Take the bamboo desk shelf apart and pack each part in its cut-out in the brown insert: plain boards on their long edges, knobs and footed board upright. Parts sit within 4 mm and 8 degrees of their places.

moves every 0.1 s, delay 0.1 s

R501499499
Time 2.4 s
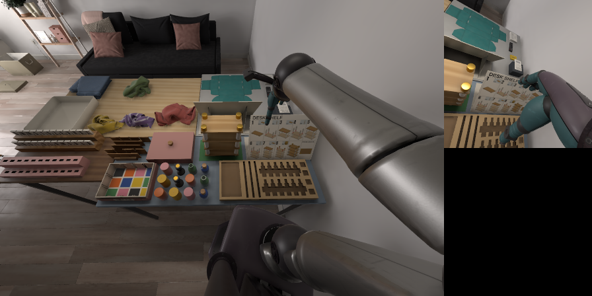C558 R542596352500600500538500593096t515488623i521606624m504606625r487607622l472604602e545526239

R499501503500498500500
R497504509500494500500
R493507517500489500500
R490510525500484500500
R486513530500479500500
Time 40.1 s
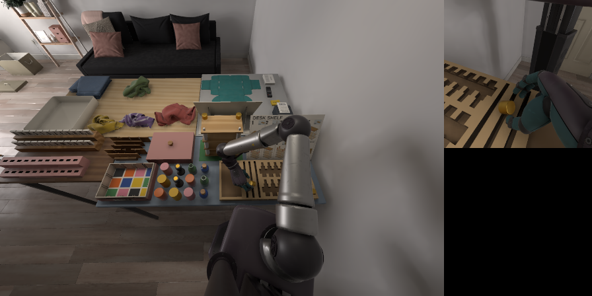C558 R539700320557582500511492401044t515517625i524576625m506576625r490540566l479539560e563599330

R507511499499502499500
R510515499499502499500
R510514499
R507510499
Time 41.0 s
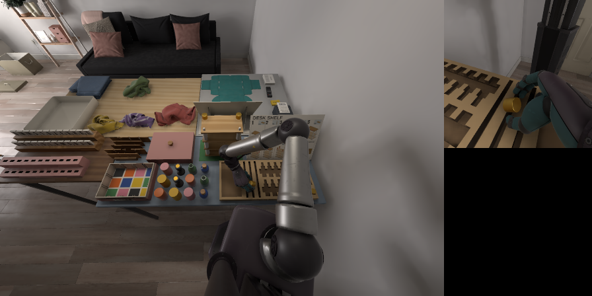C558 R543705320558582498509491401044t515517625i524576625m506576625r490540566l479539560e564603330

hold
Rm500496500
Rt500505500i500495500m500496500
Rt500504500m500496500
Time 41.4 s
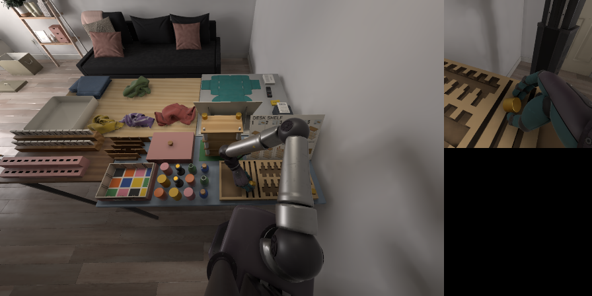C558 R542705320558582498509491401034t515523625i524571625m506572625r490540566l479539560e564603330

Rt500505500i500495500m500496500
Rt500505500i500495500m500496500
Rt500501500m500496500
Ri499501500m500496501
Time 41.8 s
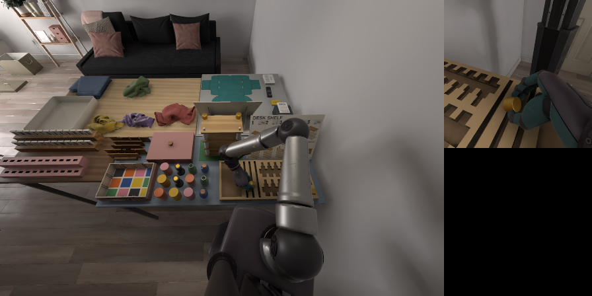C558 R542705320558582498509491401026t515526625i524567625m506567625r490540566l479539560e564603330

Rt500503499i499498500m500501500
Rt501509498i499496499m500499499l500500499
Rt501514497i499493499m500496498r500500497l500500497
R501499499t501512497i499493498l501500497
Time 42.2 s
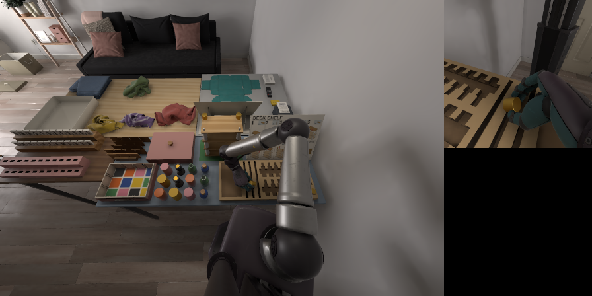C558 R542705320558582498509491401025t515527624i524567626m506567625r490540566l479539559e564603330

R501494498r500500497
R502489498r500500497l501501497
R510482499499498502500
R520477500498496506500r500500497
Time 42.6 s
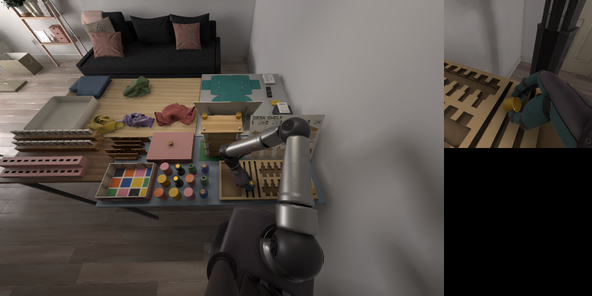C558 R543703320558582498509491401023t515528624i524566626m506566625r490540562l479539555e565602330

R536477501496493511500r500500497l500500498
R550480501495491515500
R560484501493489517500r500501497l500500498
R564488501493487518500e559478467
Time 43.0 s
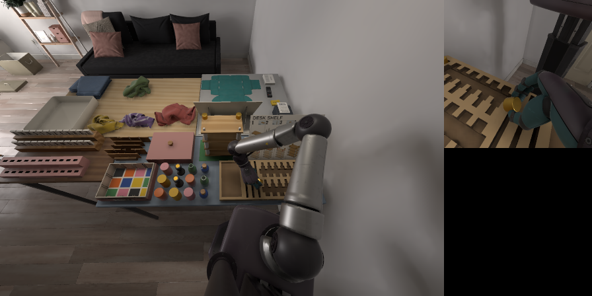C558 R554697320548588498518489402023t515528624i524566626m506566625r490540559l479540553e575594326

R565492501493487519500
R566494501493487519500t500511497r499501499l500501499
R567496501493487519500
R567497501492486519500
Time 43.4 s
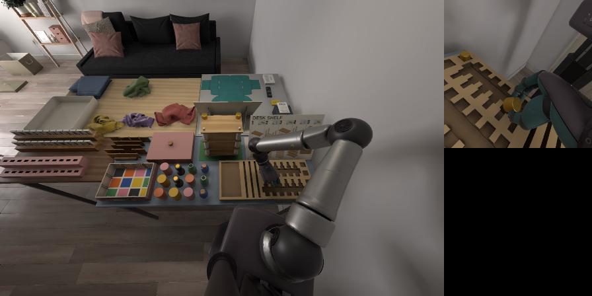C558 R573695322529596496534486407023t515528624i524566626m506566625r490541557l479540552e593587315

R567498502493486519500m500495498r500502499l500501499
R567498502493486520500
R567499502493487520500
R567500502493487519500e532504464
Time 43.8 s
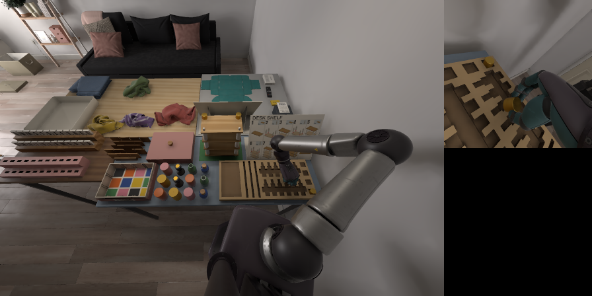C558 R594694323508599491550488414023t514528624i524566626m507566625r490543556l478542551e607584302

R566502502493486519500
R565505502493486519500t502512497m499495498
R563509502493487518500i499493498
R557514502494488517500t502513497i499492498m499494498
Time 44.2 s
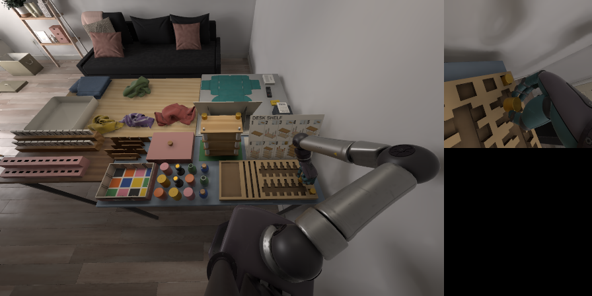C558 R614695324489598483564494423023t515528624i524566626m506566625r490543556l478542551e617586291

R543518501495491513500t502515497
R528520500497494508500m500494498
R514516500498496504500t501515496
Rt501512497m500495498
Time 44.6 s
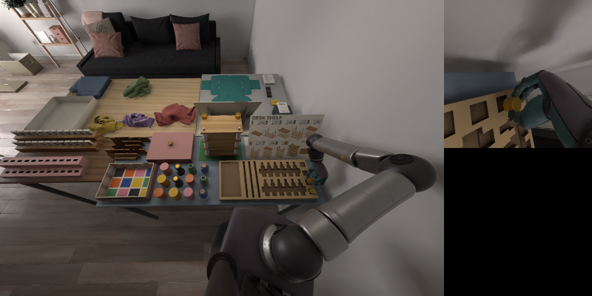C558 R625699324477594476571499430023t515528625i524566626m506566625r490543556l478542551e619591288

Rt501510497i499494498m500496498
hold
Rm500496499
hold
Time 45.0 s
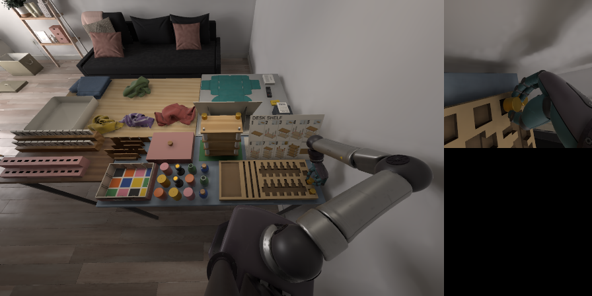C558 R628703324477594475572499431023t515527624i524566625m506566624r490543556l478542551e621595289

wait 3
R499499500
hold
hold
R498500499
R497502499
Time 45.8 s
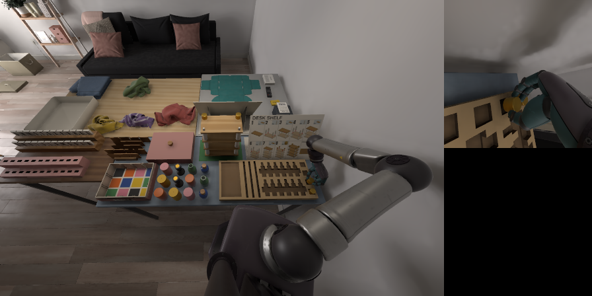C558 R628703324477594475572499431023t515528624i524566625m506566625r490543556l478542551e621595289

R497504499500500499500
R498506500
R499506500
R499507500
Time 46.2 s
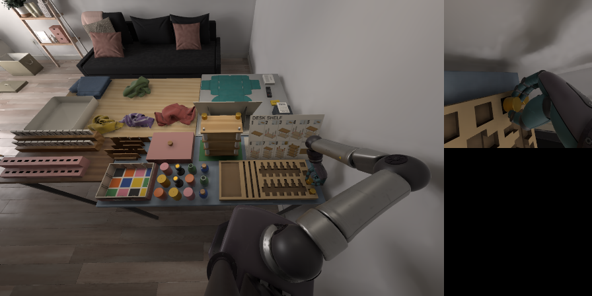C558 R627704324477594475572499431023t515528624i524566625m506566625r490543556l478542551e621595289

R499507499
R499506499
hold
hold
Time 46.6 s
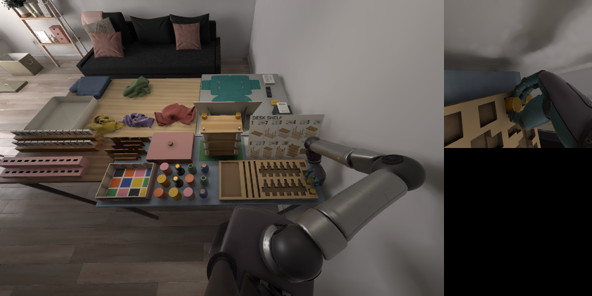C558 R627706324478594475572499431023t515528624i524566625m506566625r490543556l478542551e621597290

Rt500513497i499493499m500495498
R500499499t500515496i499492498m500494497
hold
R499500499
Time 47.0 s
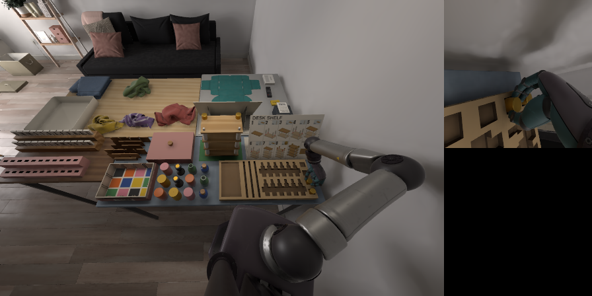C558 R627706325478594475572498431023t514527624i524566625m506565625r490543556l478542551e621597290

Rt502515496m500494498
hold
hold
Rt502513497i499494498m500495498
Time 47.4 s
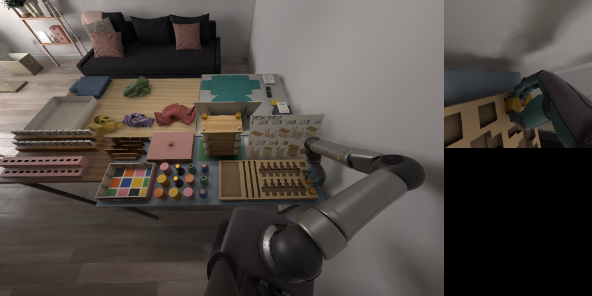C558 R627706324478594475572499431023t514528624i524565625m506565624r490543556l478542551e621597290

Rt501505499i500497499m500498499
Rt500499500i500501500m500501500
Rt500497500i500503500m500503500
Rt500496500i500505500m500505500
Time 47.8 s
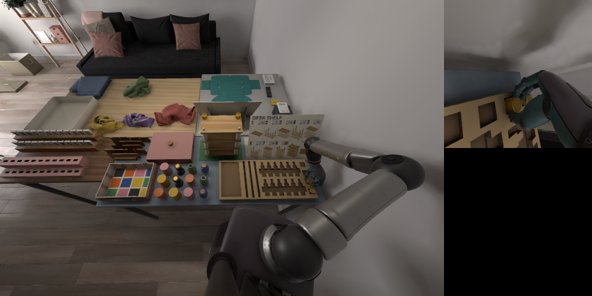C558 R627706324478594475572499431025t514526624i524566625m506566624r490543556l478542551e621597290

Rt501494499i500508500m500507500r500499504l500499503
Rt501495500i500508501m500505501
Rt501497500i500507501r500498507l501498506
R500499499i500505501l501499503
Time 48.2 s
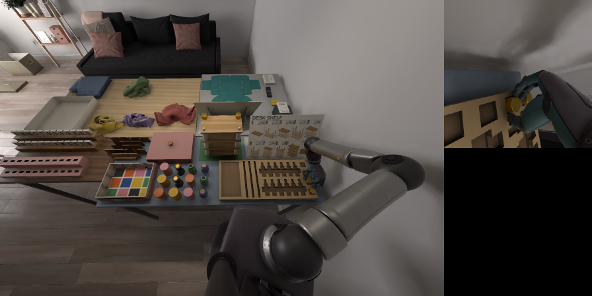C558 R627706324478594475572499431037t514521624i524572625m506573625r490542559l478541553e621597290

R500491501t500501500r500500503
R499480504500499500500r500500502l500500502
R492468514501496500500i500499500r500500502
R482459524503491500500i500497500
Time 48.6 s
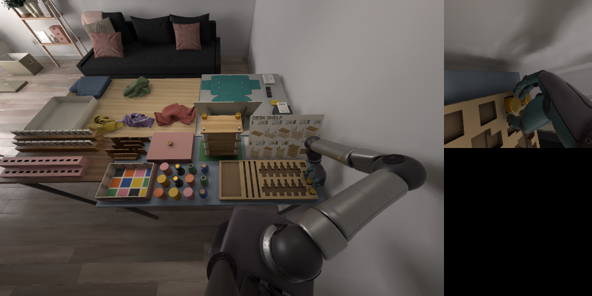C558 R625702324478594474572499431040t515520624i524577626m506573625r490541563l479540556e619594289

R471456535504486500500r500500502l500500502
R463456541504483500500
R458458545505481500500
R455459547505480500500
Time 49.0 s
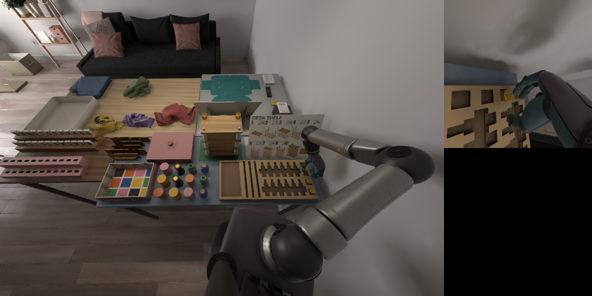C558 R618689334481595475580501440038t515521624i524574626m506573625r490541566l478539559e614585292

R454461547505479501500
R454462547505479501500
R452463547505478501500
R451463546506478500500
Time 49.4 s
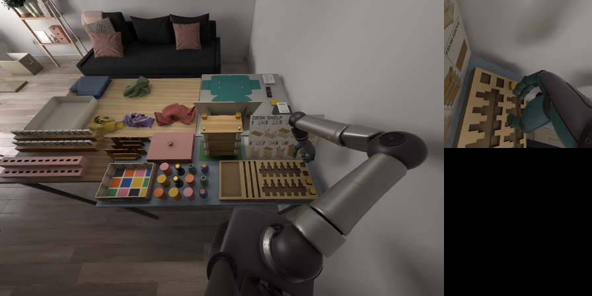C558 R606679350486596476592504460038t515521624i524574626m506573625r490541566l478540559e608580298

R449463544506478500500
R448463542506477500500e474489516
R447464540506477500500
R445464538506476501500
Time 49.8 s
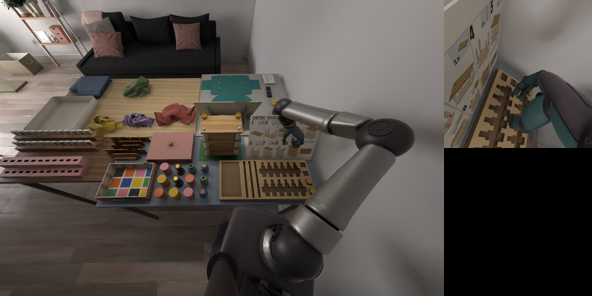C558 R591667364491597479599506484038t515521624i524574626m506573625r490541566l478540559e599575304

R444464536506476501500
R442464533506476501500
R440465530507475500500
R438466528507475500500
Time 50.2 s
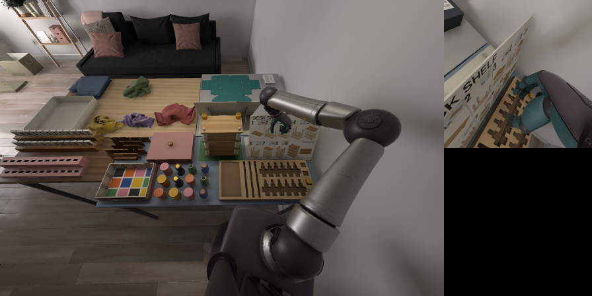C558 R573656377495599484599507511038t515521624i524574626m506573625r490541566l478540559e591572308

R437466525507475500500
R437467522507475501500
R436469519507474501500
R436471518506474501500
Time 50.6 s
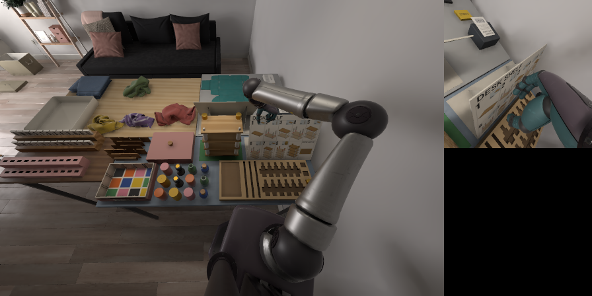C558 R553645386499599490592505538038t515521624i524574626m506573625r490541566l478540559e582568310

R437476517506475500500
R440482517506477500500
R451494513505481501500e483506511
R464505509504486501500e490510511
